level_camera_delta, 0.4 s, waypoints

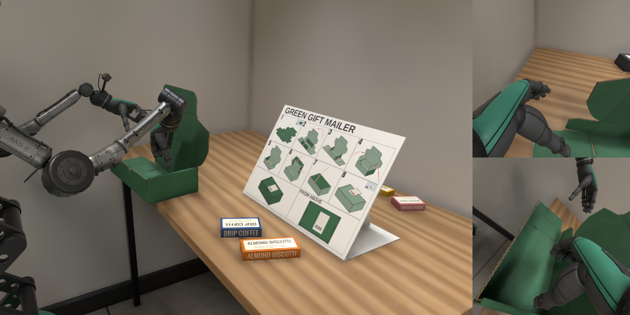R -222 380 1098, 5 100 6, -51 -3 86, 82, tips 15 -3 124, 21 94 125, 4 94 125, -13 95 121, -28 97 106. L -358 347 1377, 57 74 -35, -53 1 -85, 96, tips 15 12 123, 21 -106 124, 4 -106 126, -13 -107 122, -28 -105 102. Base. Camera 1265, 0 32 95, 100 -1 0

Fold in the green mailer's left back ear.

R499567521502503498498t500502500i500500500m500500500r500500500l500500500 L500500500t500500500i500500500m500500500r500500500l500500500
